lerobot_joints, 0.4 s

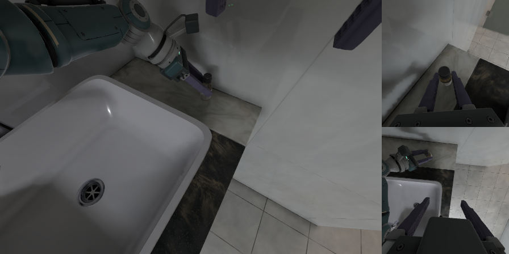R joints 94 0 -86 88 -86 94 -92, 291 45 328, 0 0 -100, 0 -100 0, 80. L joints 27 15 -9 49 59 -56 106, 449 156 75, 41 -53 -74, -79 -61 0, 31. Torso joints 739. Camera 158 35 369, 45 27 -85, 51 -86 0
{"right_j1.pos": 94.3, "right_j2.pos": 0.4, "right_j3.pos": -86.2, "right_j4.pos": 88.3, "right_j5.pos": -85.8, "right_j6.pos": 94.0, "right_j7.pos": -91.8, "right_grip.pos": 100, "left_j1.pos": 27.3, "left_j2.pos": 14.8, "left_j3.pos": -8.6, "left_j4.pos": 48.5, "left_j5.pos": 59.4, "left_j6.pos": -56.5, "left_j7.pos": 106.0, "left_grip.pos": 38, "t1.pos": 738.8}

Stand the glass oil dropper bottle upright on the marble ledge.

{"right_j1.pos": 94.3, "right_j2.pos": 0.4, "right_j3.pos": -86.0, "right_j4.pos": 88.3, "right_j5.pos": -85.7, "right_j6.pos": 94.1, "right_j7.pos": -91.8, "right_grip.pos": 100, "left_j1.pos": 27.4, "left_j2.pos": 15.3, "left_j3.pos": -10.0, "left_j4.pos": 48.3, "left_j5.pos": 60.6, "left_j6.pos": -55.8, "left_j7.pos": 106.3, "left_grip.pos": 0, "t1.pos": 731.6}
